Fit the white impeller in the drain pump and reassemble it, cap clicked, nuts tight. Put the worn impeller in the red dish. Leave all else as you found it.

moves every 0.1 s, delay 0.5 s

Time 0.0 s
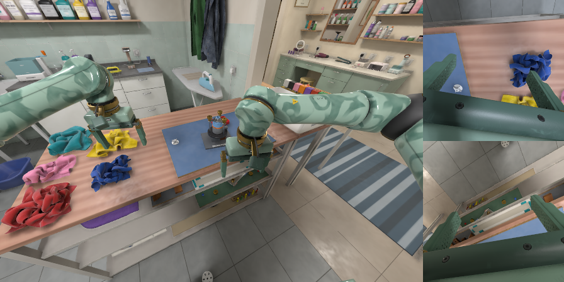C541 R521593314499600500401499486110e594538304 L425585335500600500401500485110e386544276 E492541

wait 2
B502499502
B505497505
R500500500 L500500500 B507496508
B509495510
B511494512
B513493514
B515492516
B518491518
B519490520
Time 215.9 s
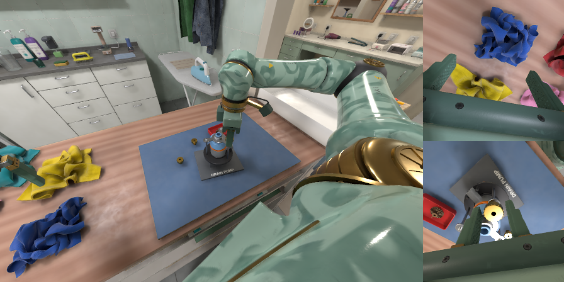C546 R513588331500600500484500401037e585538331 L382583278500600500423500436110e377530207 E460546

R500500499500445500500
R500499499500445500500
R500500500500445500500
R500500500500445500500
R501499499500445500500
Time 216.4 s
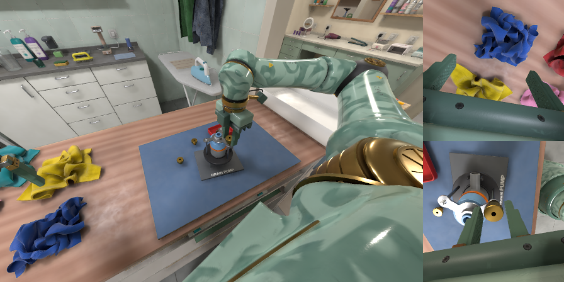C546 R513588331500600500563500423035e586538331 L382583278500600500423500436110e377530207 E460546

R501499499500445500500
R500500500500445500500e500495500 Le500499500
R500500500500444500500 Le499505499
R500499500500444500500
R500499499500445500500
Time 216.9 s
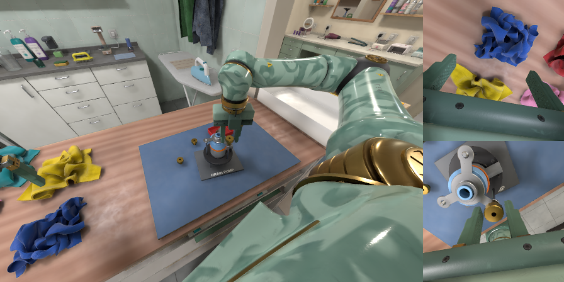C546 R513589331500600500599500515035e585536331 L382583279500600500423500436110e377530207 E460546

R500499499500445500500
R501500500500445500500
R501500500500445500500e501495499 Le500500501
R500500500499445500500
R500499499499445500500
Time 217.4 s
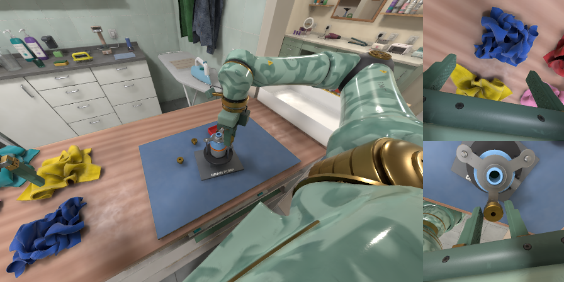C546 R513588331500600500537500593035e585534331 L382583278500600500423500436110e377531207 E460546

R500500500500445500500
R500500500500445500500
R501500499500444500500
R501499499500445500500
R500499500500445500500e499495499
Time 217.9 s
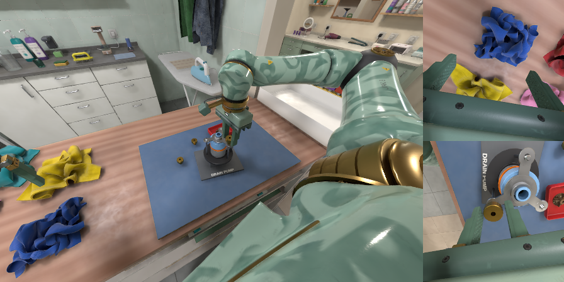C546 R513588331500600500439500579035e585533331 L382583278500600500423500436110e377531207 E460546

R500500500500449500465
R500500500500468500500
R501501499500492499500
R501501499500521499500
R500501499500544500500
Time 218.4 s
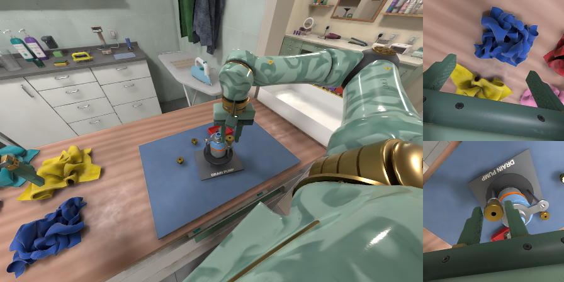C546 R513588331500600500401500488035e586532330 L382583278500600500423500436110e377531207 E460546

R500501499500555500500
R500501499500557500500e500500500
R500501499500556500500
R500501499500556500500
R500501499500556500500
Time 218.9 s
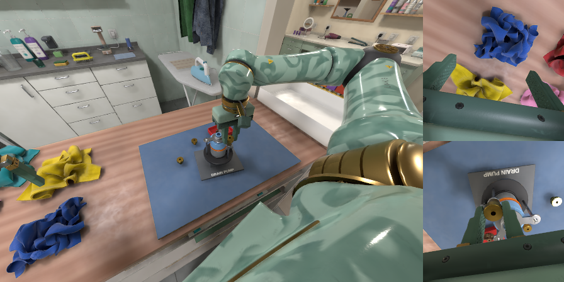C546 R513588331500600500404500471027e586531330 L382583278500600500423500436110e377531207 E460546

R500501499500557500500
R500501499500557500500
R500501500500557500500
R500501500500557500500e500501501
R500501500501556500500
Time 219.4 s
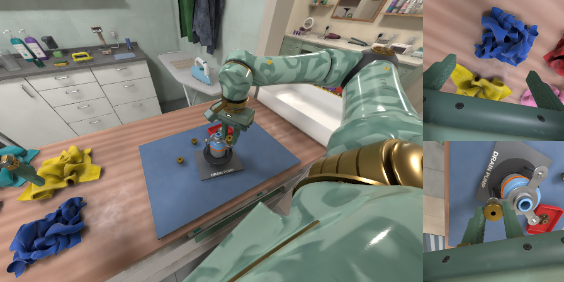C546 R513588331500600500426500567027e585533331 L382583278500600500423500436110e377531207 E460546

R500501500501556500500
R500501500500556500500
R500501500501556500500
R500501500501556500500
R500501500500557500500e499500501
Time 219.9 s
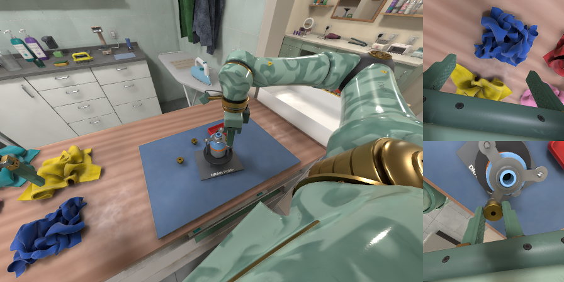C546 R513589331500600500521500598027e585535331 L382583279500600500423500436110e377531207 E460546

R500501500501556500500
R500501500501555500500
R500501501500556500500
R500500501500556500500
R500500500501556500500
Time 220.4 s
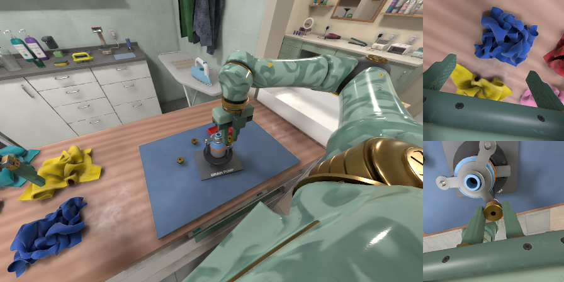C546 R513589331500600500595500531027e586536331 L382583279500600500423500436110e377531207 E460546

R501500500500556500500
R501500500500556500500e500499500
R501500500500556500500
R501500500500552500500
R501500500500532500500
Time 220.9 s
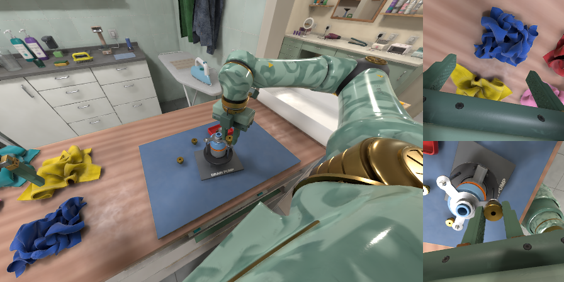C546 R513588331500600500575500434027e586537331 L382583278500600500423500436110e377531207 E460546

R501500500500511500500
hold
hold
R501500500500500500510
R501499500500496500508
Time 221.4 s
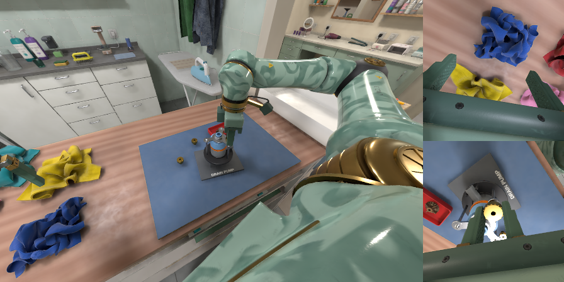C546 R513588331500600500487500401027e586538331 L382583278500600500423500436110e377531207 E460546

R501499500500476500500
R500499499500456500500
R500500499500447500500
R500500500500445500500
R500499500500444500500e500495500
R500499499500444500500
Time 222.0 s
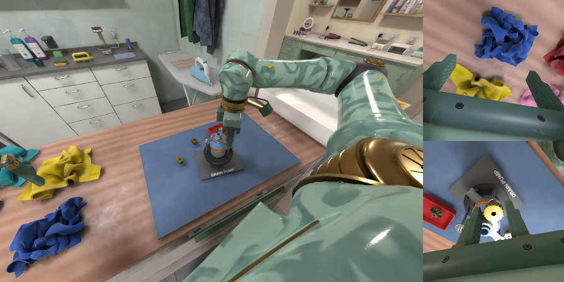C546 R513588331500600500485500401035e586538331 L382583278500600500423500436110e377531207 E460546

R500500499500445500500
R500500500500445500500
R500499500500444500500
R501500499500445500500
R501500499500445500500e501496500
